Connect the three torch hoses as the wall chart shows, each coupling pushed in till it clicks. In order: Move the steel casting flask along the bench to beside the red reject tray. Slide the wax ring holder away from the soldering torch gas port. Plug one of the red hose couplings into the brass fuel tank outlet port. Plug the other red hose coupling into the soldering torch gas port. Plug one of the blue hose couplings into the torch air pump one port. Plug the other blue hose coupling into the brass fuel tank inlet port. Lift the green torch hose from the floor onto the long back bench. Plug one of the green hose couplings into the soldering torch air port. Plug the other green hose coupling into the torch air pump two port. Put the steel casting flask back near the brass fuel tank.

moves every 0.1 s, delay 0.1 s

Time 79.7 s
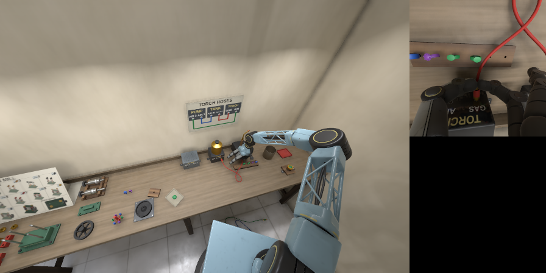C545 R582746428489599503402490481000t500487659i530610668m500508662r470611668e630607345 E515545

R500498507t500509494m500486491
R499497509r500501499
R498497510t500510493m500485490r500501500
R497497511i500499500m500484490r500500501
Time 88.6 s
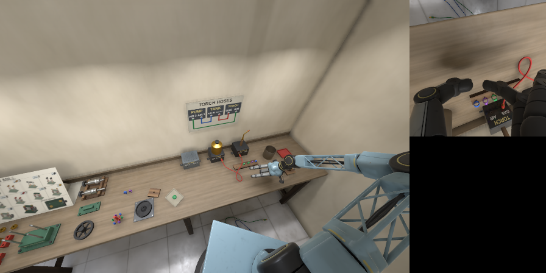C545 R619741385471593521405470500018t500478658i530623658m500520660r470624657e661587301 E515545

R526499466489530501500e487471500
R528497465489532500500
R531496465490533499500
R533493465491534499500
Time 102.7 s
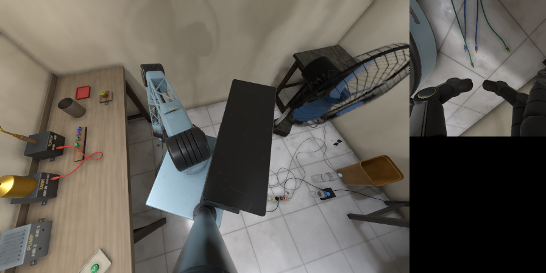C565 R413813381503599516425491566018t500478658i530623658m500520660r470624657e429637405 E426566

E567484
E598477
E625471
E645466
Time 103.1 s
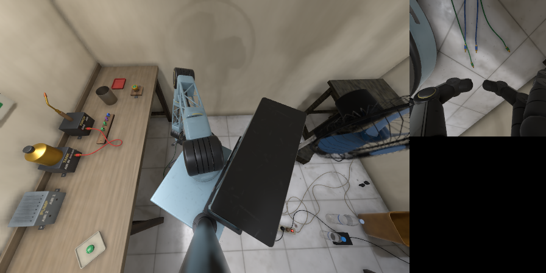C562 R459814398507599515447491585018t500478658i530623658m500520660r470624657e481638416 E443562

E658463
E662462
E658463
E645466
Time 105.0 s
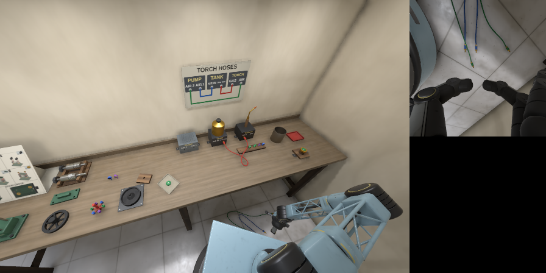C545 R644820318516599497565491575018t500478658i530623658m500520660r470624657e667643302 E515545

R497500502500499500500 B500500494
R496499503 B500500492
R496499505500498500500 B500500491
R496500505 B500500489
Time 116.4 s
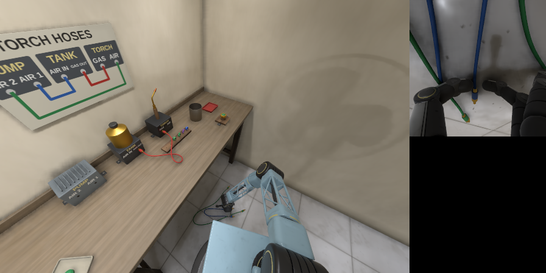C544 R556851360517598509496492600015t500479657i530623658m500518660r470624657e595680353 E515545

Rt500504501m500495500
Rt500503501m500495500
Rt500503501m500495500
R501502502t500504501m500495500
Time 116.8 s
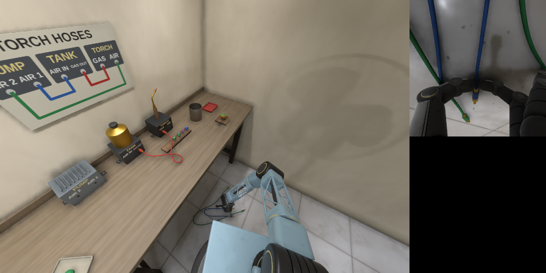C544 R556851360517598509496492600006t500482657i530623658m500512660r470624657e595679353 E515545

Rm500495500
Rt500504500m500495500
Rt500505500m500494499
hold
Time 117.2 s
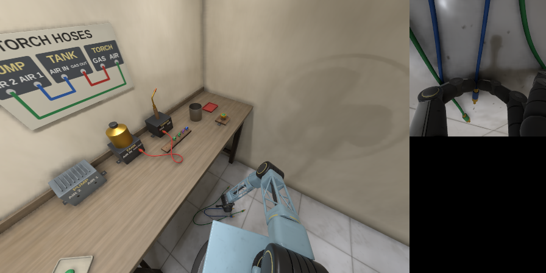C544 R556851360517598509496492600001t500483658i530623658m500508661r470624657e595679353 E515545

Rt500503499i500501499m500495497r500499501
Rt500508496i500498502m500487492r500494505
Rt500512493i500494505m500481487r500493506
Rt500513493i500491507m500480486r500492506
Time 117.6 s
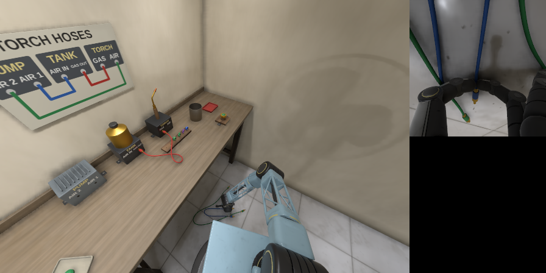C545 R556851360517598509496492600000t500484658i530622660m500507661r470621660e595679353 E515545

Ri500491507r500492506
Ri500494504m500481487r500492506
Ri500496503r500492505
Rr500492505
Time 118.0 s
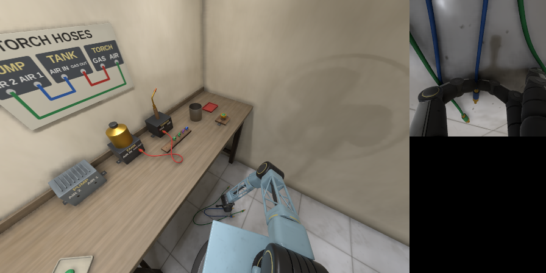C544 R556851361517598509496491600000t500485657i530612668m500506661r470612667e595680353 E515545

Ri500497502r500492505
Rr500492505
Ri500496503r500492504
Rr500493504
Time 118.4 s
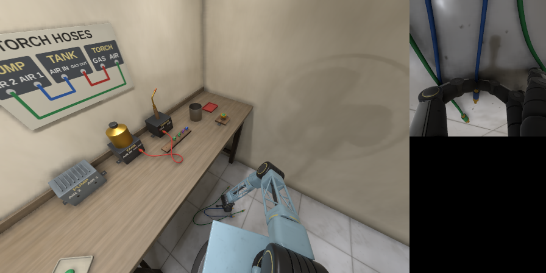C544 R556851361517598510496491600000t500485657i530612667m500506661r470602673e595680353 E515545

R501498499i500495503r500494503
R501493499i500496503
R502485500
R504476500500500500500i500496502
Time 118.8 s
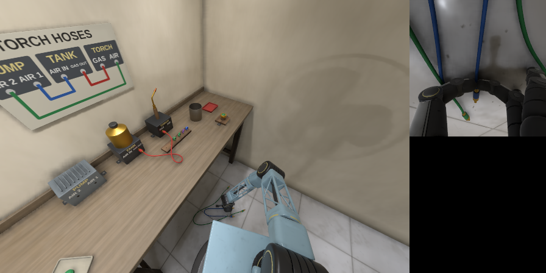C545 R557849360517598510496491600000t500485657i530609670m500506661r470595676e596679353 E515545

R510469498501498502500t500509496i500499501m500485491r500498500e522473503
R517465497502496504500t500506498i500498501m500490494e535468498
R523464496502495505500t500507496i500497501m500488492e544467492
R526465495502495506500t500509496i500498501m500486491r500501500e546467488
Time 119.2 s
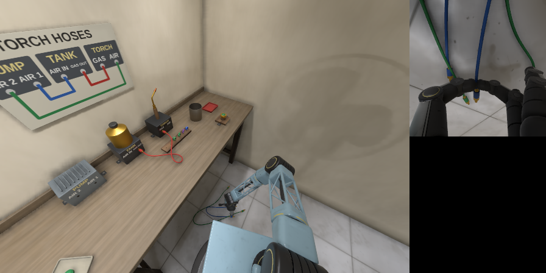C545 R562836359513598512492488599000t500485658i530606672m500507661r470593677e605668354 E515545

R525469495502495506500t500510494i500497501m500484489
R522474495502496505500t500511494i500496502m500482488
R518479496502497504500t500512493m500480486
R515483497i500495502m500479486
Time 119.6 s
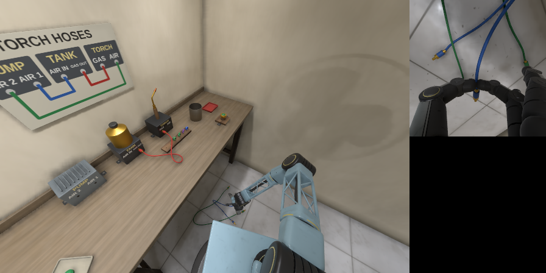C545 R572823357505599516487484598000t500485658i530601674m500507661r470594676e622655349 E515545

R510489498500499501500
R504496499t500512493i500496501
Ri500497501
hold
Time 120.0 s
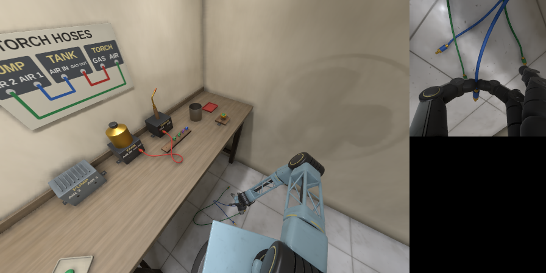C545 R575819356503599517486484598000t500485658i530596676m500506661r470594676e628649346 E515545

hold
hold
hold
hold
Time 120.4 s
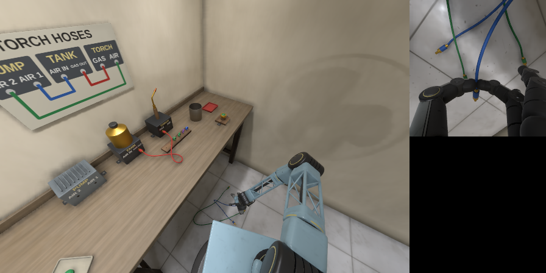C545 R575819356503599517486484598000t500485658i530595676m500506662r470594676e628649346 E515545

hold
hold
hold
hold
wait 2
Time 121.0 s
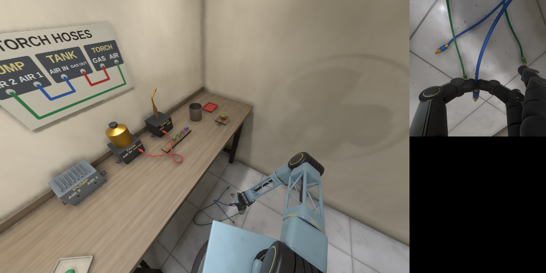C545 R575819356503599517486484598000t500485658i530595676m500506662r470594676e628649346 E515545

hold
hold
hold
hold
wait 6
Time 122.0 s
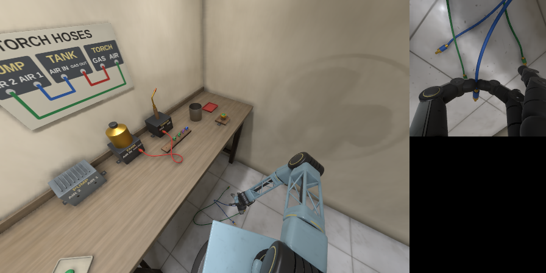C545 R575819356503599517486484598000t500485658i530595676m500506662r470594676e628649346 E515545

hold
R500498500
R500496500e504498497
R500493500e503495497
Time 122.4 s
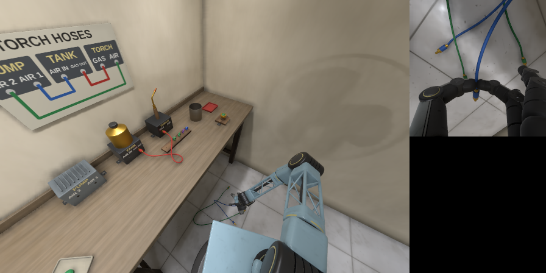C545 R575819356503599517486484598000t500485658i530595676m500506662r470594676e628649346 E515545

R500490500e501491499
R500487500e500487500
R500483500e500484500
R500480500t500511494m500482488e500480500
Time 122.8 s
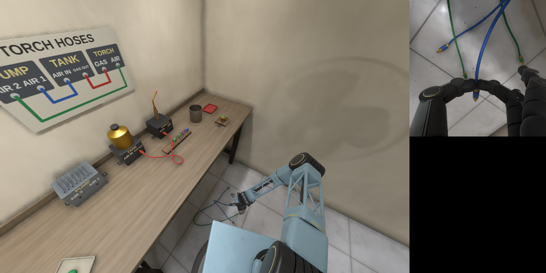C545 R575819356503599517486484598000t500485658i530595676m500506662r470594677e628650345 E515545

R500478500t500507496i500499501m500488492r500499500e500478500
R500475500t500506497m500489493e500475500
R500473500e500473501
R500477499r500501500e500477500
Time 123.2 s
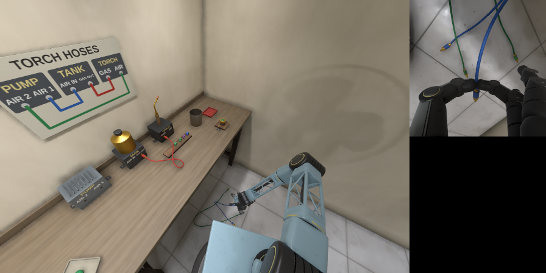C545 R575818357503599517486484598000t500485658i530594677m500507662r470593677e629649346 E515545

R500477499e500477500
R500478500i500501499e500478500
R500478501e500478500
R500479500e500479500
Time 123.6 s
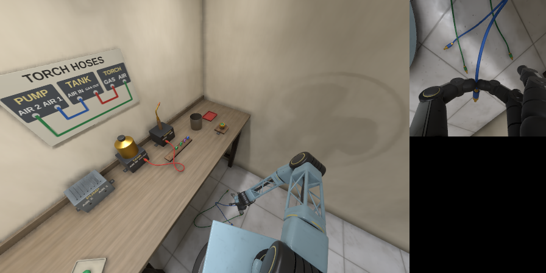C544 R575817357503599517486484598000t500485658i530594677m500507662r470594677e629648346 E515545

R500478500e500478500
R500478500e500478500
R500478500e500478500
R500479500e500479500
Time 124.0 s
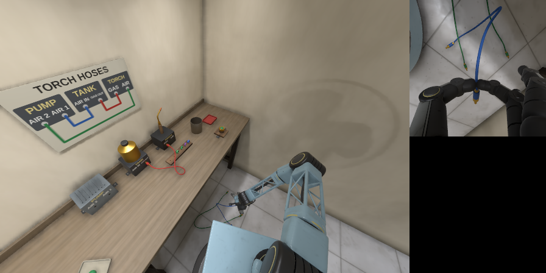C545 R575818357503599517486484598000t500485658i530595676m500507662r470594677e629648346 E515545

R500480500e500480500
R500480499e500480500
R500480499e500480500
R500480500e500480500
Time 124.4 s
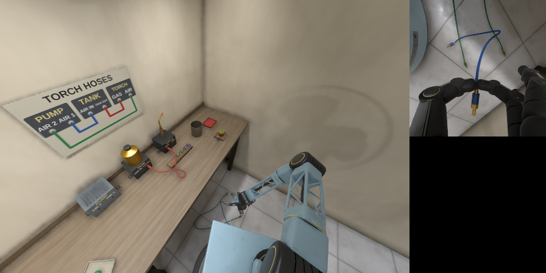C545 R575818356503599517486484598000t500485658i530595676m500507662r470594677e629648346 E515545

R500480500e500480500
R500480500e500480500
R500480500e500480500
R500480500e500480500
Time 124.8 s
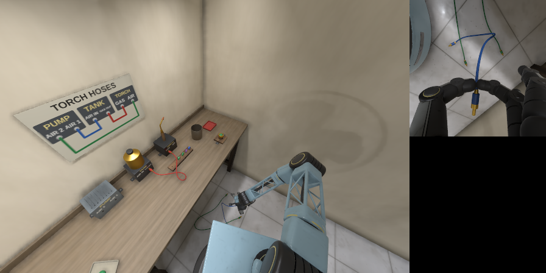C545 R575818356503599517486484598000t500485658i530595676m500507662r470594677e629648346 E515545

R500480500e500480500
R500480500e500480500
R500478500e500478500
R500477500t500507496m500488492e500477500
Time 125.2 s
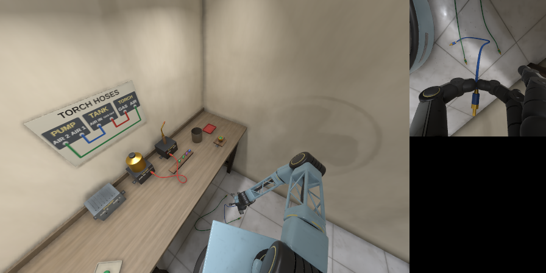C545 R575818356503599517486484598000t500485658i530595676m500507662r470594677e629648346 E515545

R500477500t500508496m500487492e500477500
R500478500t500508495m500486491e500478500
R500479500t500509495m500485490e500479500
R500479500t500510494m500483489e500479500
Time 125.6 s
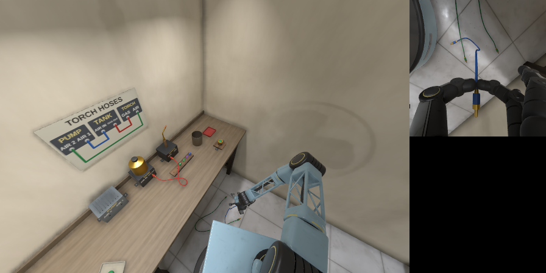C545 R575818356503599517486484598000t500485658i530595676m500507662r470594677e629648346 E515545

R500478500t500511494m500482488e500478500
R500478500e500478500
R500478500t500512493m500480486e500479500
R500480500t500513492m500479485e500480500
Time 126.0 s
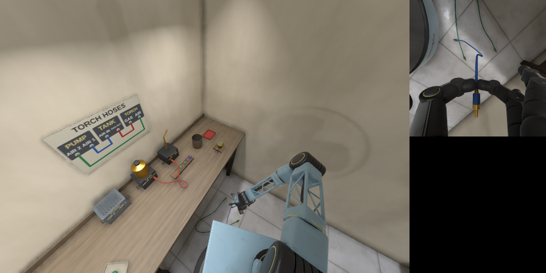C545 R575818357503599517486484598000t500485658i530595676m500507662r470594677e629648346 E515545

R500479500e500479500
R500478500e500479500
R500480500e500480500
R500481500e500481500
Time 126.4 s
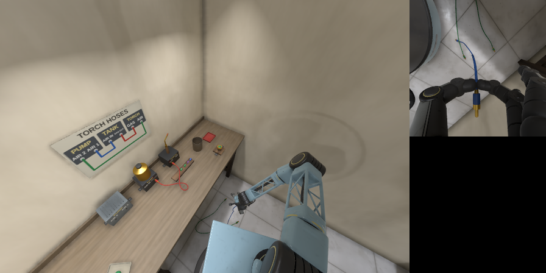C545 R575817357503599517486484598000t500486658i530595676m500507662r470594677e629648346 E515545

R500481500e500481500
R500481500e500482500
R500484500e500484500
R500487500e500487499
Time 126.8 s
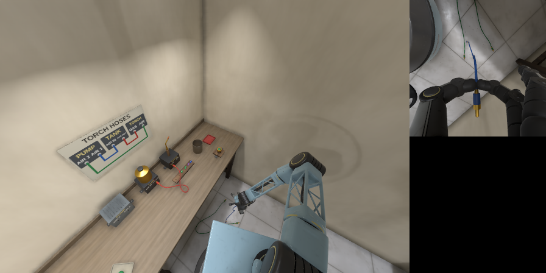C544 R575817357503599517486484598000t500486658i530595676m500507662r470594677e629648346 E515545

R500491499e499490499
R500494500e499494500
Re500498500
hold
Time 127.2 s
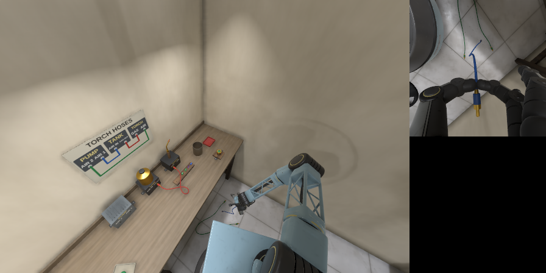C544 R575820357503599517486484598000t500486658i530595676m500507662r470594677e628650346 E515545

hold
hold
hold
hold
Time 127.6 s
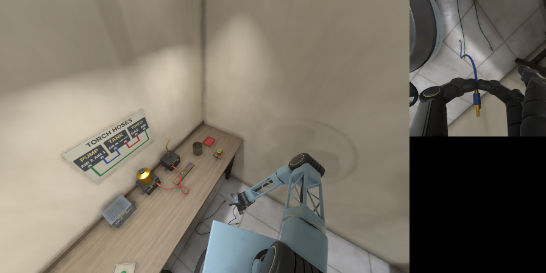C545 R575819357503599517486484598000t500486658i530595676m500507662r470594677e628650345 E515545

hold
hold
hold
hold
